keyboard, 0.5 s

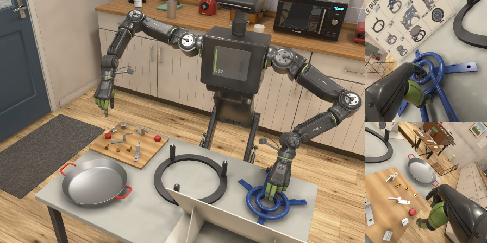R -314 805 1279, 1 100 -1, -18 -1 -98, 38, tips 15 11 124, 15 83 125, 6 44 74, -10 40 66, -21 39 60. L 390 948 923, 1 100 1, 44 -1 90, 46, tips 15 -18 124, 23 -79 125, 6 -79 125, -10 -42 56, -22 -42 51. Base. Camera 967, 2 56 83, 100 -3 0

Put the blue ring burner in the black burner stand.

L> a23 r100 w10 x15
